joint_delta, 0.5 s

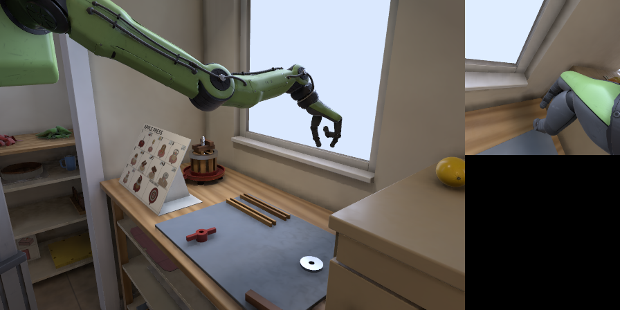R joints 43 39 49 -70 50, 582 -609 296, 4 -2 -100, 33 -94 3, 13, tips 15 27 124, 15 67 126, 6 43 74, -10 40 66. Torso joints 908. Camera -365 -741 529, 87 41 -28, 43 -90 0

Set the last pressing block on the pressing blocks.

R165572810503632507t500495501i500504500m500500500r500500499
